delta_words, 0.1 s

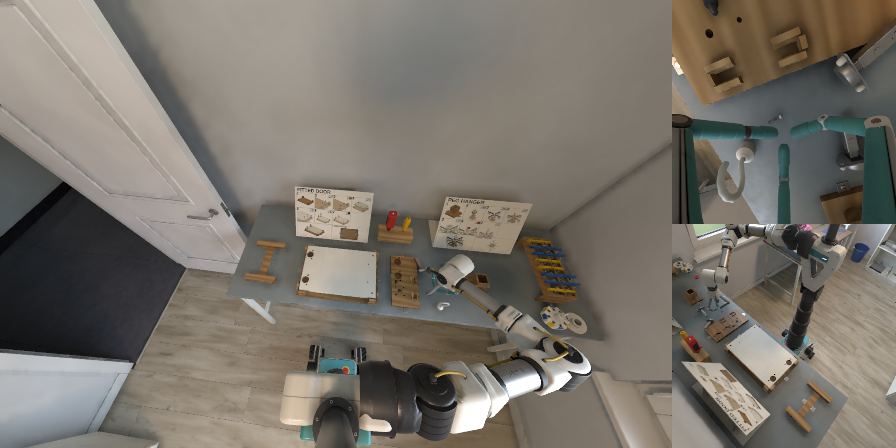R 482 1116 363, 0 100 -1, 84 1 55, 18, tips 0 -15 167, 14 8 167, -13 8 167. Base. Camera 1983, -1 82 57, 100 1 0

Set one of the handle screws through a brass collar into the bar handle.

R left 12 down 16 away 6 tipaway 0 open 1t500500501i500501501m500500500 B500500500
